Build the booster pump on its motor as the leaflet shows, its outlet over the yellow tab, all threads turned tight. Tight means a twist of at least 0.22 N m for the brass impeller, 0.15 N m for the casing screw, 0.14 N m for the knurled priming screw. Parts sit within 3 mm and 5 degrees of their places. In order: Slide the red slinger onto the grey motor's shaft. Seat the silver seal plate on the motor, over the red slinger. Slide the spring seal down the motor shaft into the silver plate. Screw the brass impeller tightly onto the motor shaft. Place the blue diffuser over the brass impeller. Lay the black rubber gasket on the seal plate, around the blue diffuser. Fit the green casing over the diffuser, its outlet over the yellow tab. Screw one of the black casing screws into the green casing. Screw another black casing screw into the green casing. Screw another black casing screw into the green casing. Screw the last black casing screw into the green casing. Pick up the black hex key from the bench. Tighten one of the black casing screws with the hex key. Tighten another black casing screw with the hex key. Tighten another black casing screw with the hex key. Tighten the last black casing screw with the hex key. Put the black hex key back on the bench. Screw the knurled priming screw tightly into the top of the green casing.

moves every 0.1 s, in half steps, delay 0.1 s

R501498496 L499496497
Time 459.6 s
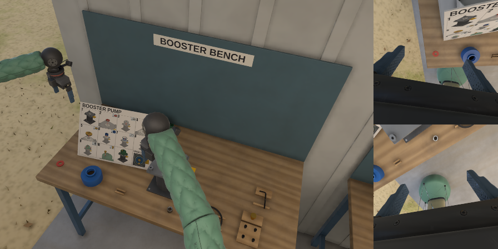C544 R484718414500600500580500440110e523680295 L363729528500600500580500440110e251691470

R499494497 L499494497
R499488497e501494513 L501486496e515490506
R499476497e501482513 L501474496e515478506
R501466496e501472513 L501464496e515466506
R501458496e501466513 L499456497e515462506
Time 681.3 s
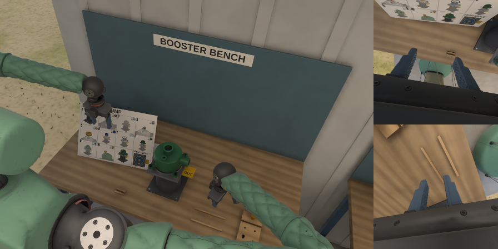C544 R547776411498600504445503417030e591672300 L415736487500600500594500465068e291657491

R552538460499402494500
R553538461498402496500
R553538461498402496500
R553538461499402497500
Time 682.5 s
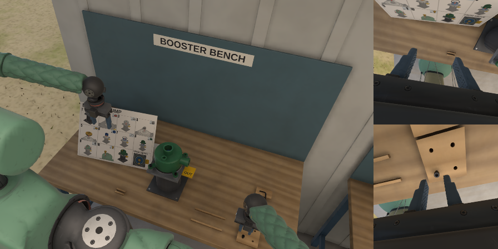C544 R577798391500600501593500464030e586678282 L415736487500600500594500465068e291657491

hold
R497500498
R496512495
R496526495
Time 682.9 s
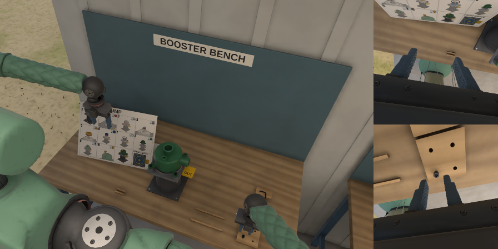C544 R577798391500600500593500464030e586678282 L415736487500600500594500465068e291657491

R498540496501500498500
R498542496
R498532499
R498516499e505504528
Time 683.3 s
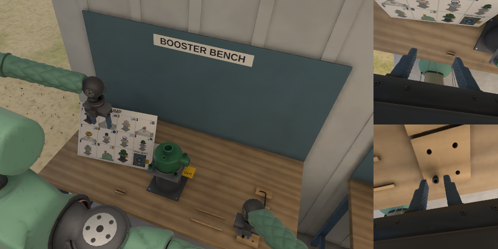C544 R577807391500600501593500465030e588678287 L415736487500600500594500465068e291657491

R497504498e504504519
Re504504515
hold
R497496501500500500470
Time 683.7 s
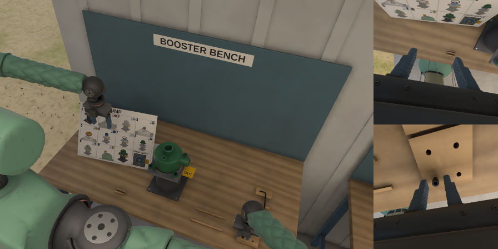C544 R577808390500600501593500464030e588679288 L415736487500600500593500465068e291657491

hold
hold
hold
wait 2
R498482499
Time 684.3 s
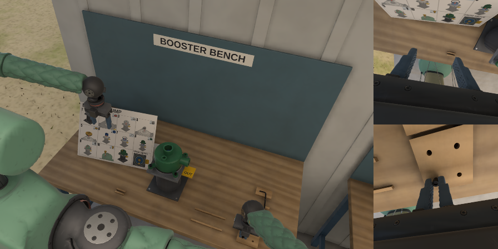C544 R577808391500600501593500465012e588679288 L415736487500600500594500465068e291657491

R497464501
R489446509500498500500
R477438523500494500500
R462432544498488499500
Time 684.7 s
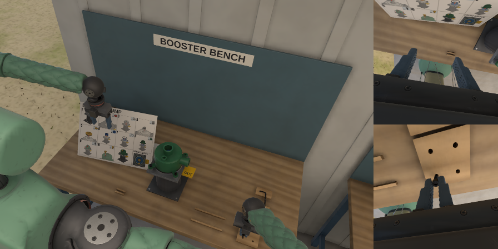C544 R576802391500600501594500465012e587679285 L415736487500600500594500465068e291657491

R450434563498486499500
R442438570500484500500
R442440570500484500500
R441438569500484500500
